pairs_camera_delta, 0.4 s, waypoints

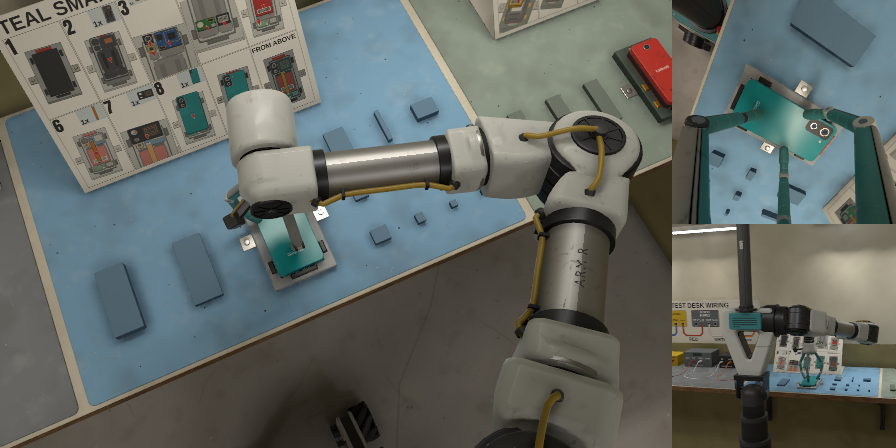R -82 -5 1031, 1 36 93, -41 -85 33, 68, tips 0 -42 197, 34 20 197, -35 20 197. Base. Camera 993, -1 -36 -93

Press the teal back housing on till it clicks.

position x=+20 y=-25 z=-37 rotation rx=+4.7 ry=+0.1 rz=+0.1 grip=+55 thumb thumb_x=+0 thumb_y=-22 thumb_z=+3 index index_x=+27 index_y=+19 index_z=+4 middle middle_x=-24 middle_y=+16 middle_z=+4 | base forward=+0 left=+0 turn_left=+0.0
